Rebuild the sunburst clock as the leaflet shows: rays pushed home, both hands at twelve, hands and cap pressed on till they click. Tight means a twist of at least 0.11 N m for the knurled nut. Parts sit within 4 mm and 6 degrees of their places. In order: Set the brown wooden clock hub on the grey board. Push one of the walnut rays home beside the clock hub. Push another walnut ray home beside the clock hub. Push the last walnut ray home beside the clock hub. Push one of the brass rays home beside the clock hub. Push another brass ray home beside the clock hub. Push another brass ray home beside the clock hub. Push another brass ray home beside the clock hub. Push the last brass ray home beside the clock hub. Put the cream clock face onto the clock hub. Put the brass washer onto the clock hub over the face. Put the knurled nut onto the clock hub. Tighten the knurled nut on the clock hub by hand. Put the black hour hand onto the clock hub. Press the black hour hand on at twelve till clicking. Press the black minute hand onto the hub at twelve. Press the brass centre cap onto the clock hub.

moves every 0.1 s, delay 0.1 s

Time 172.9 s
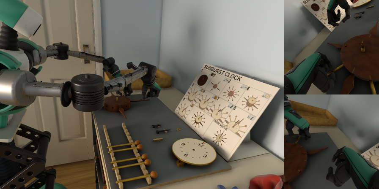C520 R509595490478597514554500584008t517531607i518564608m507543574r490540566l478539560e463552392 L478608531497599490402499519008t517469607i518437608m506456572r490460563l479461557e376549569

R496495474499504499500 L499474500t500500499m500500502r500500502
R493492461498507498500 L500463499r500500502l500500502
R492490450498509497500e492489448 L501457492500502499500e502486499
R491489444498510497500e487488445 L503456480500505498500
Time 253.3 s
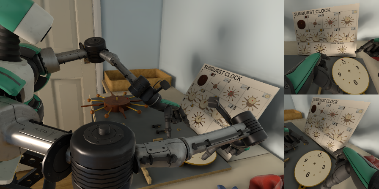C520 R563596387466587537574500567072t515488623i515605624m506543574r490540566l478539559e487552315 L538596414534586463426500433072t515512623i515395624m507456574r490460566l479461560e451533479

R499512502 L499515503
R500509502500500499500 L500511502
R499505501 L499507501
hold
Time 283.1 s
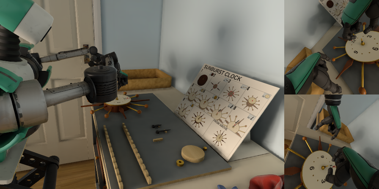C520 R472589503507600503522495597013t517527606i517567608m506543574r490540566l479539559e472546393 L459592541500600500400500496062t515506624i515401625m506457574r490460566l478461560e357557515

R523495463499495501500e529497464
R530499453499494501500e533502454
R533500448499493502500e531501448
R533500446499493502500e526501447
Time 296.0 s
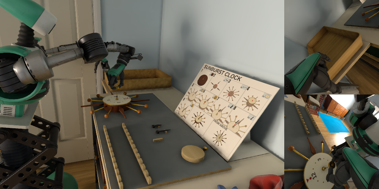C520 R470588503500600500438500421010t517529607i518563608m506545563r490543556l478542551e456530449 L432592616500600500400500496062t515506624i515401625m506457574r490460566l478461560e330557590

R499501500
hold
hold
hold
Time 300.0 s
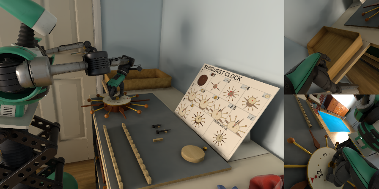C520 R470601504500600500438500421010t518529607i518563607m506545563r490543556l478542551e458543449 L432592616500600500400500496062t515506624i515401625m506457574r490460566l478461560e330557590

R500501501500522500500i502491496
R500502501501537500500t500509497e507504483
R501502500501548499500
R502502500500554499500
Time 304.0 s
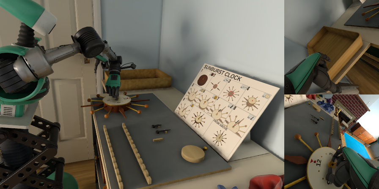C520 R470602503500600499496499400010t518529607i519563608m506545563r490543556l478542551e448521456 L432592616500600500400500496062t515506624i515401625m506457574r490460566l478461560e330557590

hold
hold
Rt501507497i501493497
Rt500503499i500497499
Rt500499500i500501500
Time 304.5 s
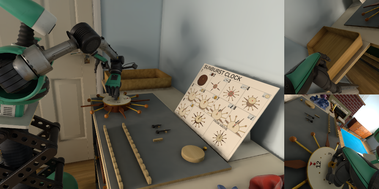C520 R470602503500600500490500401010t518530607i518563608m506545563r490543556l478542551e446519458 L432592616500600500400500496062t515506624i515401625m506457574r490460566l478461560e330557590

hold
Rt500498500i500502500
Rt500497501i500502500
Rt499494500i499506500m500500501r500500501l500500501
Rt499496499i499505499m500499505r500498503l500499504
Ri499503499m500500506r500499503l501497504
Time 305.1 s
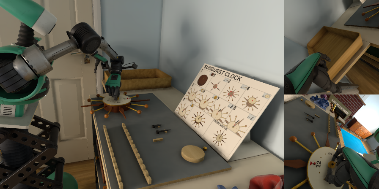C520 R470602503500600500490500400017t518525607i518568608m506545563r490543557l478542551e446519458 L432592616500600500400500496062t515506624i515401625m506457574r490460566l478461560e330557590

Rm500500506r500498506l500499504
R500499500500499500500m500500506l500500502
R500499500500490500500m500499505r500500504l500500502e504500494
R500500499500479500500r500500502l501500502e509501489
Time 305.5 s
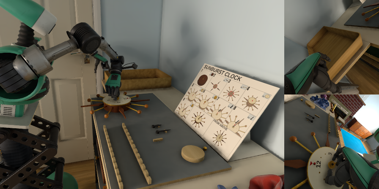C520 R470602503500600500490500400019t517523606i517570607m506545570r490541562l478540555e446519458 L432592616500600500400500496062t515506624i515401625m506457574r490460566l478461560e330557590

R500501498500464501500r500500502e516503479
R500501498500452501500m500500501r500500502l501500502e522507471
R500500499500446500500r500500502l500500502e521504466
R501498499501445499500
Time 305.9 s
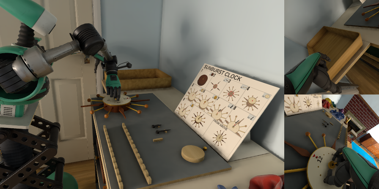C520 R470602503499600500536500407018t517523606i517570607m506544574r490541565l479540558e451521451 L432592616500600500400500496062t515506624i515401625m506457574r490460566l478461560e330557590

R500499499500445499500r500499501l500499501
R501499499500445500500e512495460
R501500499500445500500
R502500499500445500500e509497452
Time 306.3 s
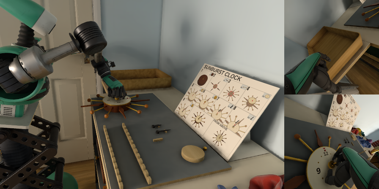C520 R470601503500600500591500459018t517523606i517570607m506544574r490540566l478539559e456518436 L432592616500600500400500496062t515506624i515401625m506457574r490460566l478461560e330557590

R501501499500445500500
R502500500500445501500e503499449
R502500500501445501500
R502500499501446501500e499505456
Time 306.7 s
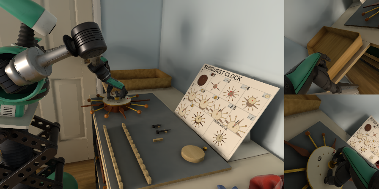C520 R471601503500600499590500544018t517523606i517570607m506544574r490540566l478539559e459518412 L432592616500600500400500496062t515506624i515401625m506457574r490460566l478461560e330557590

R501501499501452501500
R502500500500459501500
R502501501500463501500
R502500501501465501500
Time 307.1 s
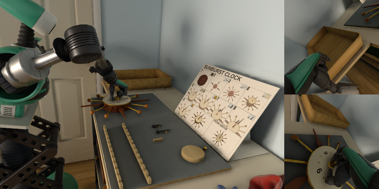C520 R471602503500600499544501590018t517523606i517570607m506544574r490540566l478539559e458521402 L432592616500600500400500496062t515506624i515401625m506457574r490460566l478461560e330557590

R502500501501466501500e509537486
R501500501501466501500e512551489
R501501501500461501500e512561498
R500502501500454501500
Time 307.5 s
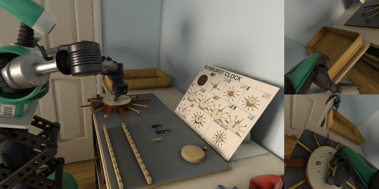C520 R471601503501600500503500600018t517523606i517570607m506544574r490540566l478539559e461532399 L432591616500600500400500496062t515506624i515401625m506457574r490460566l478461560e330557590

R500501501500448501500
R499500501500445501500
R498499502500444500500
R498499502500444500500
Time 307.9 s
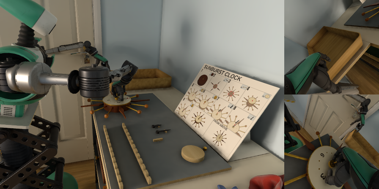C520 R472602503500600500438500579018t517523606i517570607m506544574r490540566l478539559e465549407 L432592616500600500400500496062t515506624i515401625m506457574r490460566l478461560e330557590

R498500501500443500500e498500557
R498500501499443500500e493492558
R499499501499444499500
R498499501499444499500e487492550
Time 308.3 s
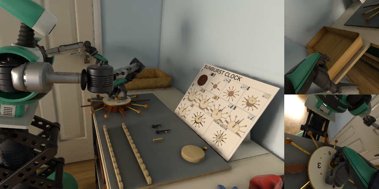C520 R471602504500600502401499512018t517523606i517570607m506544574r490540566l478539559e465551428 L432592616500600500400500496062t515506624i515401625m506457574r490460566l478461560e330557590

R499499499498444499500e486488544
R500498499498444498500e486481536
R500498499499450498500e488479526
R500499499499460498500e491481516
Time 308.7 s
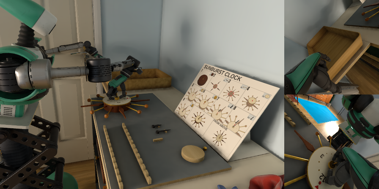C520 R470602504499600501427500431018t517523606i517570607m506544574r490540566l478539559e459544448 L432592616500600500400500496062t515506624i515401625m506457574r490460566l478461560e330557590

R500498499499474499500
R500500500499488499500
hold
R501500500
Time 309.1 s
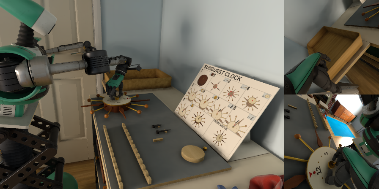C520 R470602504500600500452500412018t517523606i517570607m506544574r490540566l478539559e458542450 L432592616500600500400500496062t515506624i515401625m506457574r490460566l478461560e330557590

hold
hold
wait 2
R500498498t500505500i500495500
R500497496
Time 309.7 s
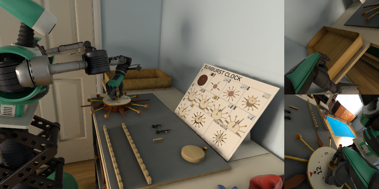C520 R470602504500600500452500412018t517524606i517570607m506544574r490540566l478539559e458541450 L432592616500600500400500496062t515506624i515401625m506457574r490460566l478461560e330557590

hold
Rt500498500i501495500
Ri501495500
hold
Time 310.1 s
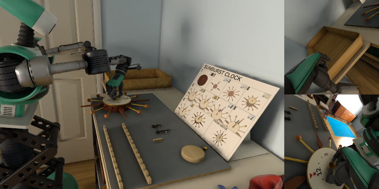C520 R470601503500600500452500412013t517526607i517565608m506544574r490540566l478539559e458541449 L432592616500600500400500496062t515506624i515401625m506457574r490460566l478461560e330557590

Ri500499500
R500500500500502500500t500504499i500498499m500500499r500500499
R500500500500511500500i500497498m500500497r500500497l501500497
R500500500500523500500e502501495
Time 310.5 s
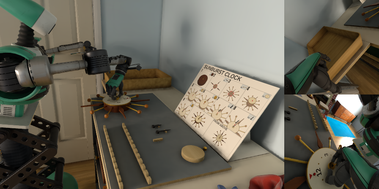C520 R470601503500600500451500413013t517525606i518562608m506544574r490540566l478539559e458541449 L432592616500600500400500496062t515506624i515401625m506457574r490460566l478461560e330557590

R500500500500537500500t501504498i501495498m500500497r500500497
R500500500500549500500t501505498m500500497r500500497l501501497
R500501500501555500500t501505498i501493498m500500497r500500497e514505470
R501501500501556500500t500506497i501492497m500500497r500500497
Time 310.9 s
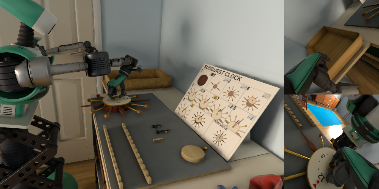C520 R470601503500600500412500453011t517528607i518563608m506544570r490540562l479539555e461543441 L432592616500600500400500496062t515506624i515401625m506457574r490460566l478461560e330557590

R501501499500556500500i501491496m500500497r500500497l500500498e513499453
R501501499500557500500t501507497m500500497l500500498
R502501499500557500500m500500497r500501497e506494445
R502501499501556500500m500500497l500501498
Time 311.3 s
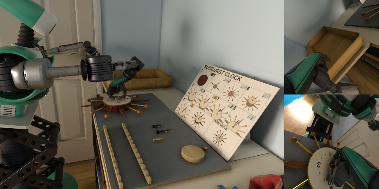C520 R470601504501600499404501529010t517528607i518563608m506544566r490540559l479540553e465542422 L432592616500600500400500496062t515506624i515401625m506457574r490460566l478461560e330557590

R502501499501556500500e497485447
R502501498501556500500
R503501498501555499500m500501499r500501499l500501499e490469464
R503501498501552499500
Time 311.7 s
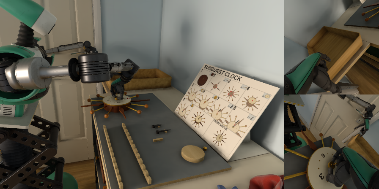C520 R471601504500600499453501588010t517529607i518564608m506544564r490541557l479541551e463534404 L432592616500600500400500496062t515506624i515401625m506457574r490460566l478461560e330557590

R502500497501546499500e484451493
R502500498501539500500t499506497r499502499
R501500499501535500500e471433530
R501500499501531499500
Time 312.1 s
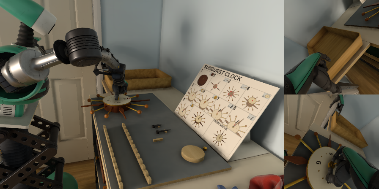C520 R471601503500600500506500600011t518529607i518564608m506545563r490542556l478541551e458519404 L432592616500600500400500496062t515506624i515401625m506457574r490460566l478461560e330557590

R502499498500524499500e458441549
R502499497499519500500e470467533
R501500498499518500500t500505497e486487515
R501500498500518500500t500504497i502492497
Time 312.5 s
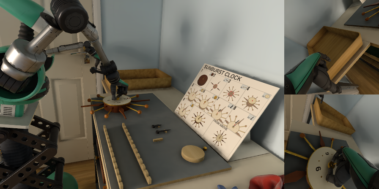C520 R471601503500600500541500591011t517528607i518563608m506545563r490543556l478542550e444497421 L432592617500600500400500496062t515506624i515401625m506457574r490460566l478461560e330557590

R500499499501518500500t500505497i502491496
R500499499501520500500t500506497i502490496e513512490
R499500499500532500500t500506496i501490495e521522491
R499500499500546500500e526532500
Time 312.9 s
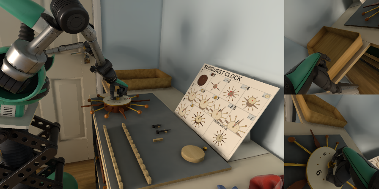C520 R471601503500600500563500578010t517529607i518563608m506545563r490543556l478542550e446498419 L432592616500600500400500496062t515506624i515401625m506457574r490460566l478461560e330557590

R499500499500554500500i501491496e519527518
R499499499500556500500e511521532
R499499500500556500500e514530533
R498500500500556500500e515538533
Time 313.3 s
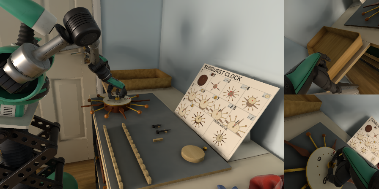C520 R471601502500600500598500519010t517529607i518562608m506545563r490543556l478542550e453509424 L432592616500600500400500496062t515506624i515401625m506457574r490460566l478461560e330557590

R498500500500556500500
R498500500499556500500
R498500500499556500500
R498500500500554501500
